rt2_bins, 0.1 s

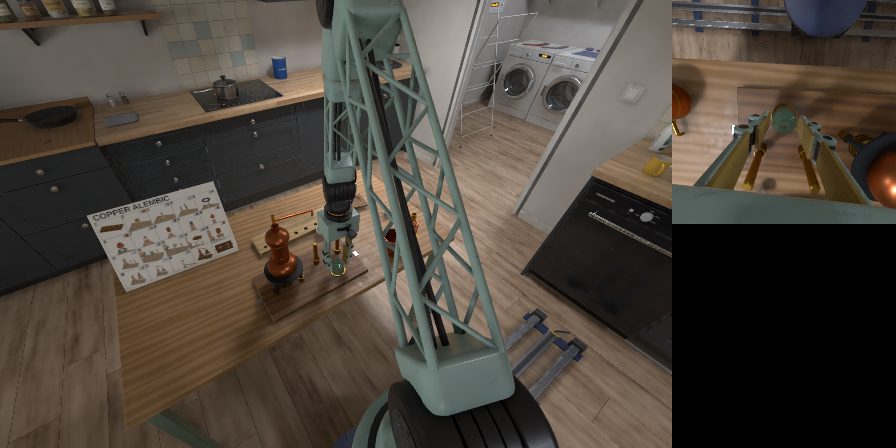R 616 -210 74, 0 0 -100, 9 100 0, 56. Base. Camera 50 165 897, 61 -40 -68, -54 -84 0

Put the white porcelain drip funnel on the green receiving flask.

0 128 128 139 128 128 128 174 128 128 128
